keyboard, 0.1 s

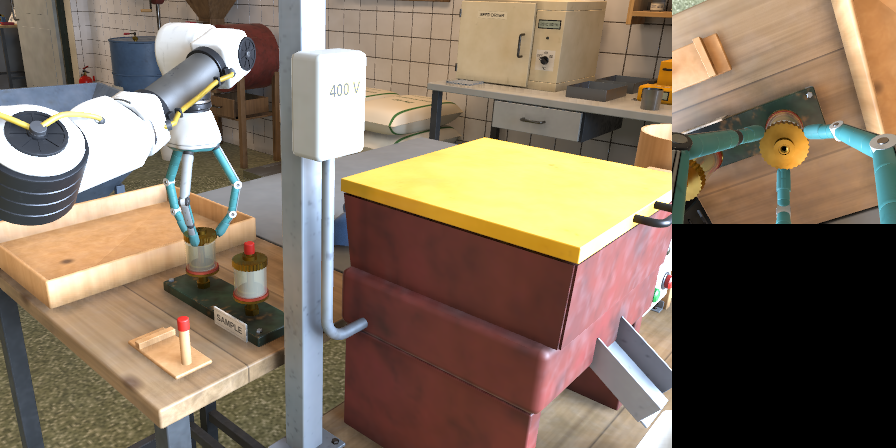R -218 382 952, 0 100 0, 8 0 100, 48, tips 0 -30 199, 27 15 199, -26 15 199. Base. Camera 1348, 1 36 93, 100 -1 0

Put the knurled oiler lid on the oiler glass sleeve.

> q11 z2 thumb 0 -1 0 index 1 0 0 middle -2 0 0
